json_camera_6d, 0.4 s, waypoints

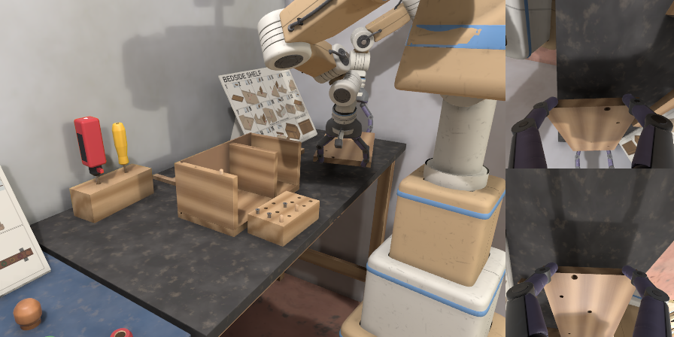R 344 -135 1377, -6 98 19, 95 12 -29, 100, tips 0 -58 146, 0 59 146. L 250 -22 1096, 12 72 68, -95 -11 29, 100, tips 0 59 146, 0 -58 147. Base. Camera 430, 0 -93 -36
{"right": {"position": [0.344, -0.135, 1.377], "rotation": [0.304, -0.158, 0.939, 0.950, 0.116, -0.288], "gripper": 0.100, "thumb": [0.000, -0.058, 0.146], "index": [0.000, 0.059, 0.146]}, "left": {"position": [0.250, -0.022, 1.096], "rotation": [-0.285, 0.684, -0.671, -0.951, -0.111, 0.290], "gripper": 0.100, "thumb": [0.000, 0.059, 0.146], "index": [0.000, -0.058, 0.147]}, "base": [0.000, 0.000, 0.000]}

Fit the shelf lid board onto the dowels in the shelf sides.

{"right": {"position": [0.315, -0.177, 1.318], "rotation": [0.383, -0.116, 0.917, 0.920, 0.139, -0.367], "gripper": 0.099, "thumb": [0.000, -0.058, 0.146], "index": [0.000, 0.058, 0.146]}, "left": {"position": [0.200, -0.075, 1.065], "rotation": [-0.356, 0.684, -0.637, -0.920, -0.137, 0.367], "gripper": 0.098, "thumb": [0.000, 0.058, 0.147], "index": [0.000, -0.056, 0.148]}, "base": [0.000, 0.000, -0.001]}
